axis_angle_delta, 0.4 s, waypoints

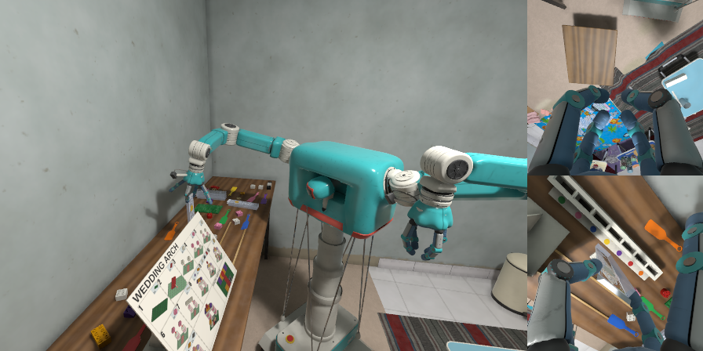R 526 -371 266, 18 -15 -97, -73 -69 -3, 41, tips 0 -28 123, 89 0 115, 0 27 123, -89 0 115. L 285 413 360, 0 0 -100, -62 -78 0, 23, tips 0 18 123, 18 0 123, 0 -18 123, -18 0 123. Base. Camera 893 549 710, -60 -72 -33, -77 63 3

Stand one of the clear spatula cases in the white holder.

right position: 0.6 -5.4 -1.1; rotation: 0.60 -0.80 0.04 10.4; gripper: 2.6; thumb: 0.0 0.3 -0.1; index: -0.2 0.0 0.1; middle: 0.0 -0.5 -0.1; ring: 0.2 0.0 0.1
left position: 0.0 -0.1 0.0; gripper: 2.3; thumb: 0.0 0.0 0.0; index: 0.0 0.0 0.0; middle: 0.0 0.0 0.0; ring: 0.0 0.0 0.0
base: 0.0 0.0 0.0
